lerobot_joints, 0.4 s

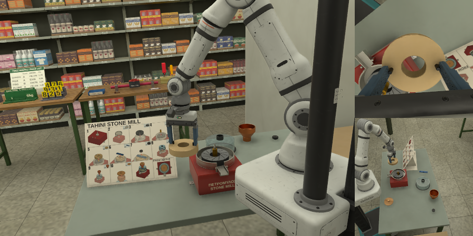R joints -30 23 123 0 34 -101, 431 216 226, 0 1 -100, 76 65 1, 90. Torso joints 589. Base. Camera -403 692 648, 83 -46 -32, -50 -86 -8
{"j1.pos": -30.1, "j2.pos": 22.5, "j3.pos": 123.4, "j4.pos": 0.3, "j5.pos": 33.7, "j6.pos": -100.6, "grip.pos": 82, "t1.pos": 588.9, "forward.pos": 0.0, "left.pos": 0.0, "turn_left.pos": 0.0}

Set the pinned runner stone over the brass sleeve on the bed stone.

{"j1.pos": -18.0, "j2.pos": 14.5, "j3.pos": 129.6, "j4.pos": 0.3, "j5.pos": 36.1, "j6.pos": -130.6, "grip.pos": 73, "t1.pos": 589.1, "forward.pos": -0.1, "left.pos": 0.0, "turn_left.pos": 0.0}
